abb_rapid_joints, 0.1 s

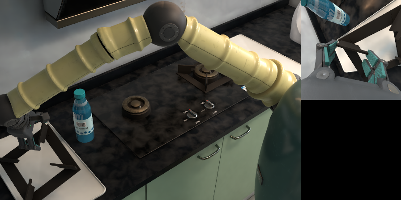R joints 130 -7 10 69 -34 -75 33, 899 -163 174, -7 -51 -86, 12 85 -51, 82. Torso joints 552. Base. Camera 530 749 1040, 0 -78 -62, -100 0 0
MoveAbsJ [129.7,-7.3,10.3,68.9,-33.6,-75.1,33.4], vmax, fine, tool0;
g_MoveTo 81.7;
Set_torso [552.1];
Set_base [0.0,0.0,0.0];

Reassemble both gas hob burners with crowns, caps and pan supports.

MoveAbsJ [133.6,-7.8,10.1,72.3,-33.4,-75.9,33.4], vmax, fine, tool0;
g_MoveTo 71.8;
Set_base [0.3,0.0,0.0];
